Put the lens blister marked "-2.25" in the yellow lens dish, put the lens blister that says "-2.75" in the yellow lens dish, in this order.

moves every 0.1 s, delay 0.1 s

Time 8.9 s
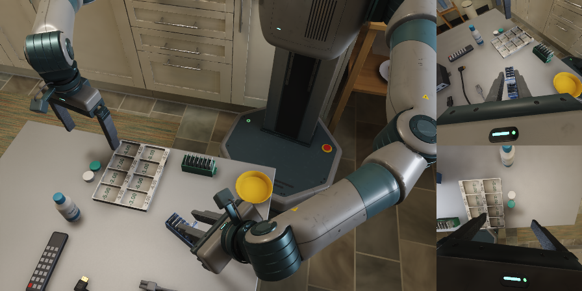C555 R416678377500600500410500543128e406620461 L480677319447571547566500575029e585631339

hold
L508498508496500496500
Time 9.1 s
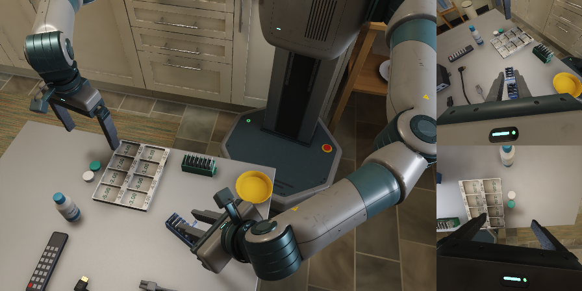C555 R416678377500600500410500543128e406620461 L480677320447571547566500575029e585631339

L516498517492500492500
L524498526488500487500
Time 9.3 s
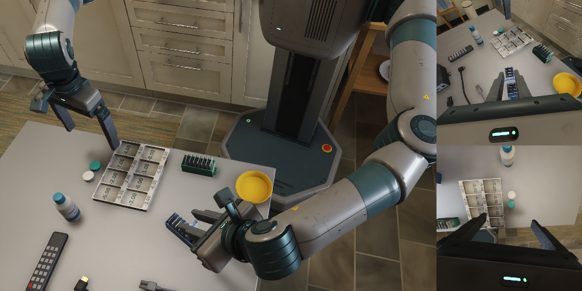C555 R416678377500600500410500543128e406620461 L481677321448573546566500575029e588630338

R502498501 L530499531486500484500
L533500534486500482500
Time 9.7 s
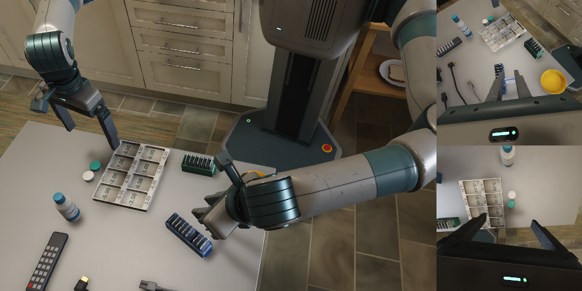C555 R417677377500600500410500543128e406620461 L488676329460585534566501575029e596622336

L534505535485500481500e503461504
L534506535485500481500e496465505
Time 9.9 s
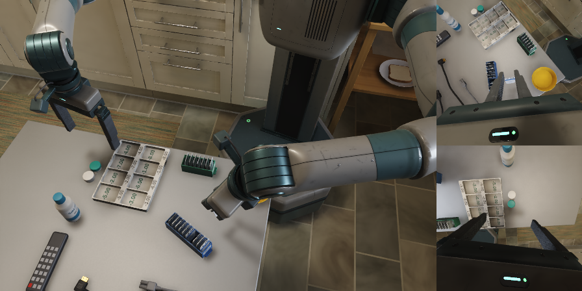C555 R416678377500600500410500543128e406620461 L495677336471593525566501575029e599613336

L534507535485500481500e490468507
L533509534484500481500
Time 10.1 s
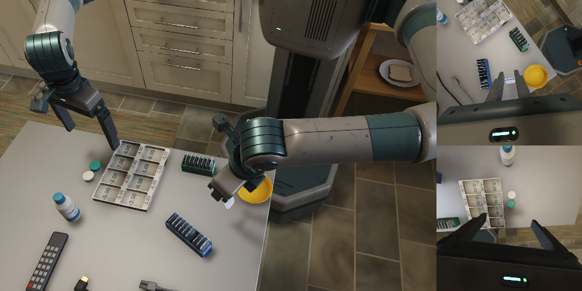C555 R417677377500600500410500543128e406620461 L500678341481597516566500575029e598607337

L533512533484500481500
L533514532484500481500
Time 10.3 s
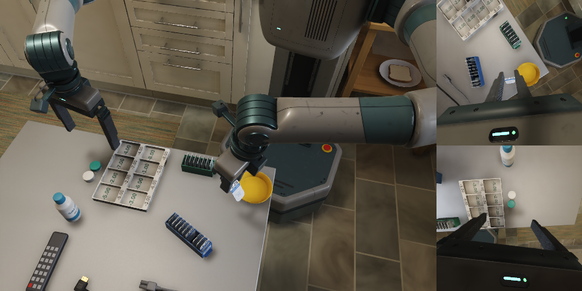C555 R417678377500600500410500543128e406620461 L506680347491599507566501575029e596602339

L532518531485500481500
L528521527487500484500
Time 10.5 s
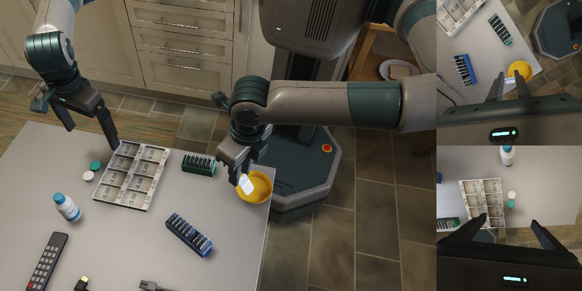C555 R417678377500600500410500543128e406620461 L509682350499600500566501575029e594600340

L523524523490500487500
L516522516494500492500
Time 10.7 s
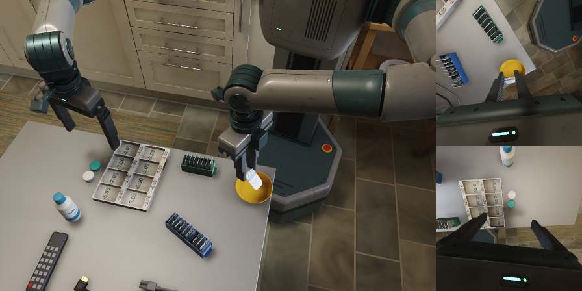C555 R416677377500600500410500543128e406620461 L515686356510599490566501575029e587598342

L510518509
hold
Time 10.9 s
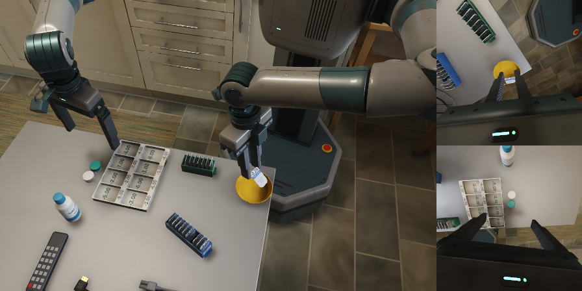C555 R416678377500600500410500543128e406620461 L517690358515598487566500575029e585599342

L503505502
hold
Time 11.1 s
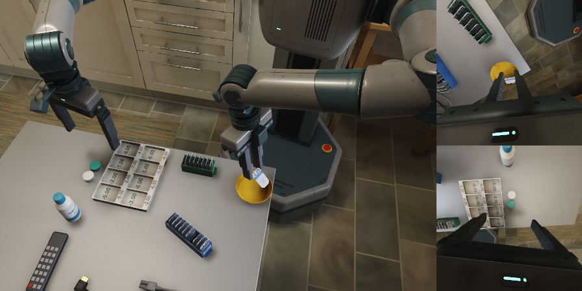C555 R416678377500600500410500543128e406620461 L518692359516598486566500575029e584599342

hold
hold
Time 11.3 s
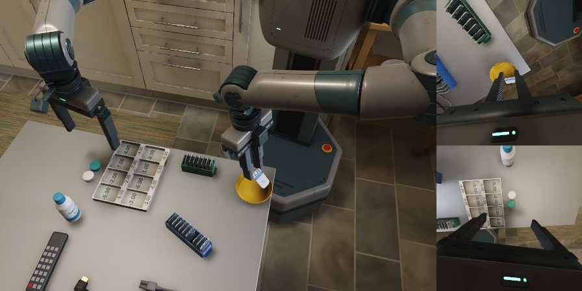C555 R417677377500600500410500543128e406620461 L518692359516598486566500575029e584599342

hold
hold
L501499500
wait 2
L500506499
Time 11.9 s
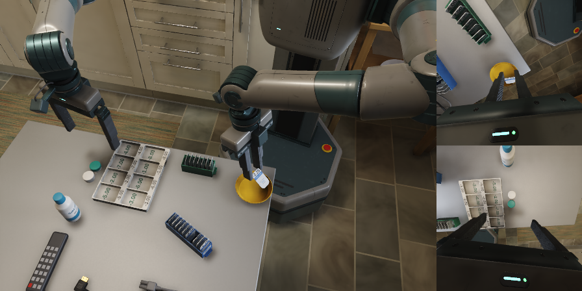C555 R416677377500600500410500543128e406620461 L518692359515598486566500575029e584599342

L499513499
L499515499
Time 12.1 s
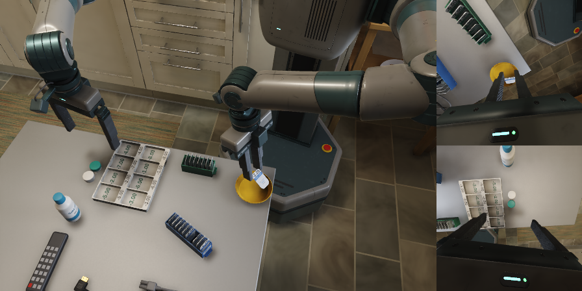C555 R417677377500600500410500543128e406620461 L518693359515598486566500575029e584600342

L500512500500500500511
L501507501
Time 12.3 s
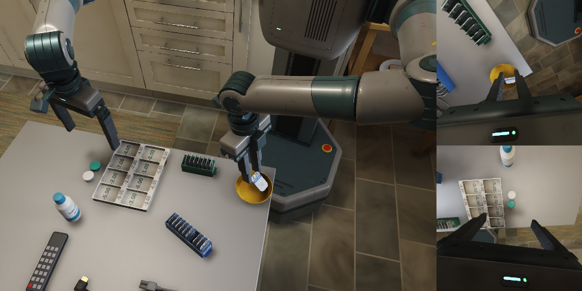C555 R416678377500600500410500543128e406620461 L518697358516598487566500575031e583602342

hold
hold
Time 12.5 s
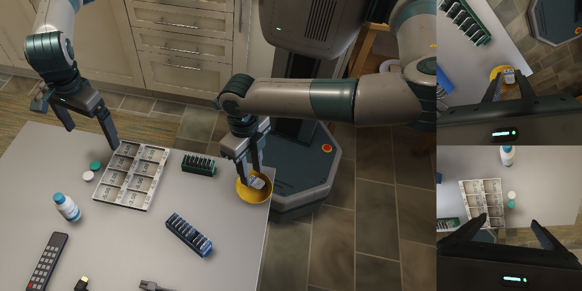C555 R417677377500600500410500543128e406620461 L518697359516598487566500575040e583603342

hold
hold
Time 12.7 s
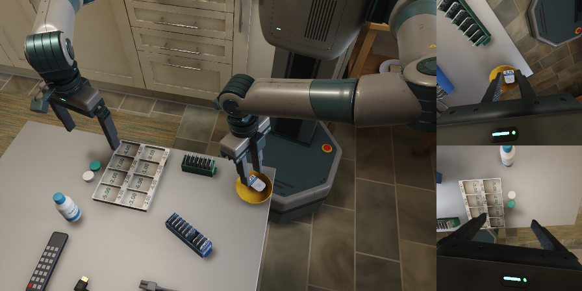C555 R417677377500600500410500543128e406620461 L518698359516598487566500575040e583603342

L499486497501500502500
L496474492503500504506e513488499
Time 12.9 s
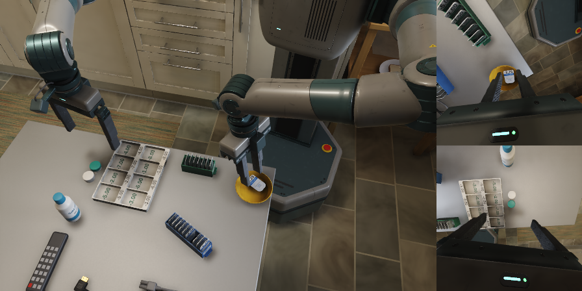C555 R416678377500600500410500543128e406620461 L518697359515598487566500575040e583603342

L492466484507500509500
L488467477512500514500
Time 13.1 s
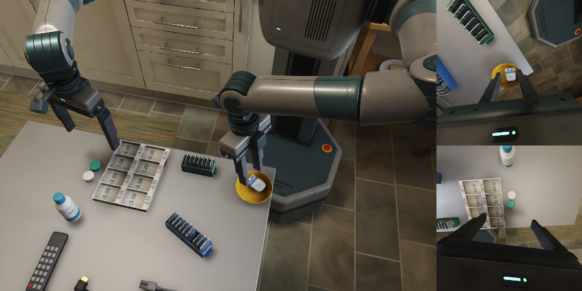C555 R416677377500600500410500543128e406620461 L516692357512599489566500575046e587600341

L485471470515500517500
L483477466516500519500
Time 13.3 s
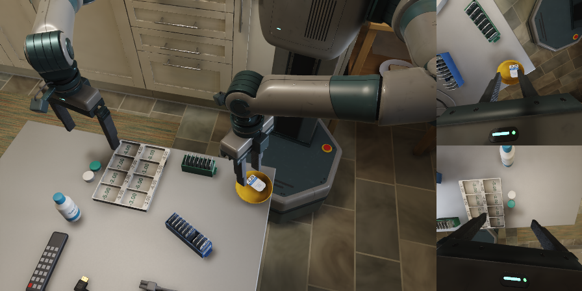C555 R416677377500600500410500543128e406620461 L514688353506600495566500575046e590600340

L482482465516500519500
L481485464516500520500
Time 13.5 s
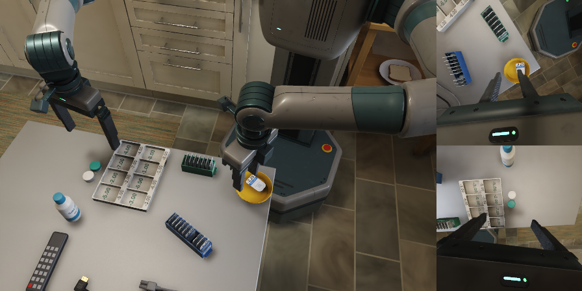C555 R417677377500600500410500543128e406620461 L511684348496600505566499575046e597603338

L480488463515500520500
L481490462515500520500
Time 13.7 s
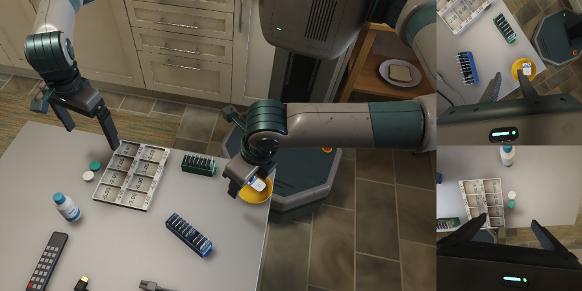C555 R416677377500600500410500543128e406620461 L508682342485598514566499575046e602607336

L481493461515500520500
L481494461516500520500
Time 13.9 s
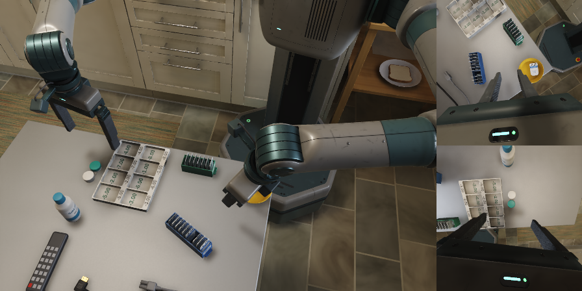C555 R417677377500600500410500543128e406620461 L503680334472593525567500575046e606616335

L481496461516499520500
L481498461516499519500
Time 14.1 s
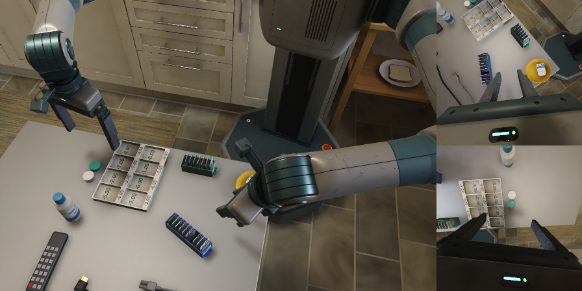C555 R417677377500600500410500543128e406620461 L500679328463587534567499575046e606622334

L480499462516499519500
L480500463515500519500
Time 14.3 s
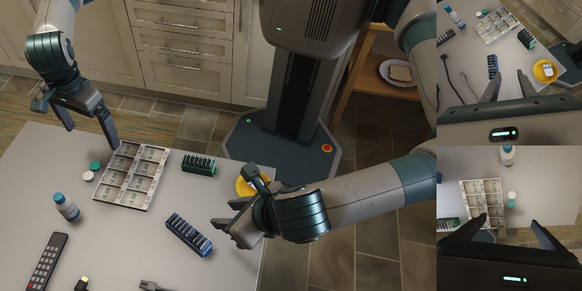C555 R417677377500600500410500543128e406620461 L497679321454579542566499575046e603628335

L483501467513500517500
L486502473511500515500
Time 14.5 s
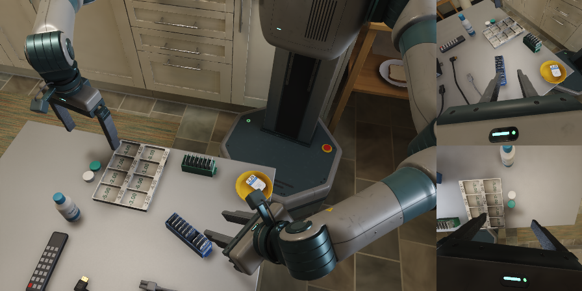C555 R417677377500600500410500543128e406620461 L494679317449572547567499575046e600631335

L491502482508499511500
L495502490505499507500
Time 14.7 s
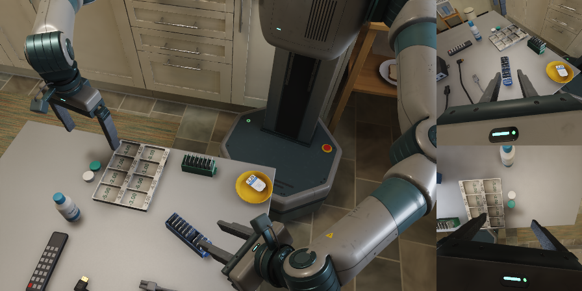C555 R416678377500600500410500543128e406620461 L491680312442563552567500575046e591637337

L498500495
hold
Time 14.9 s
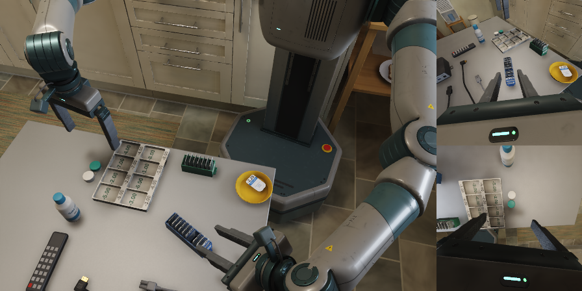C555 R416677377500600500410500543128e406620461 L491680310440560553566500575046e589638338

hold
hold
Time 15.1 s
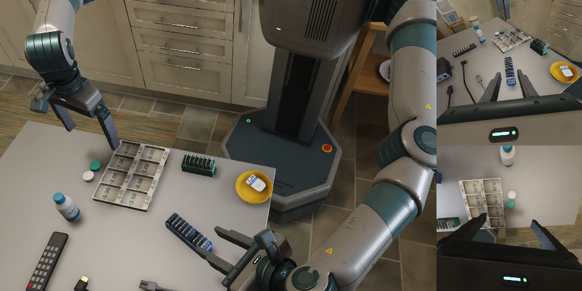C555 R417677377500600500410500543128e406620461 L490680310440560553566500575046e588638338

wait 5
L502498502
hold
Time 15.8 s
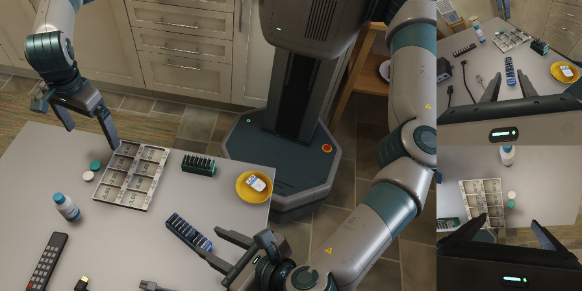C555 R416677377500600500410500543128e406620461 L490680310440560553566500575046e588638338

hold
hold
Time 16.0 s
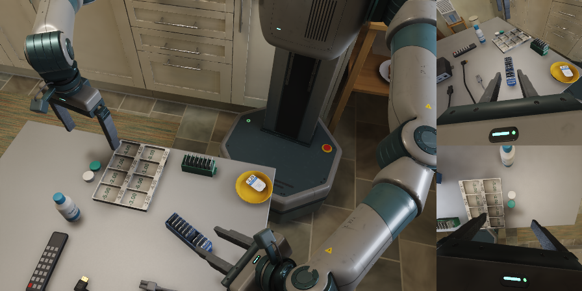C555 R416677377500600500410500543128e406620461 L490680310440560553566500575046e588638338

L493500509499500499500
L483502517497499497500
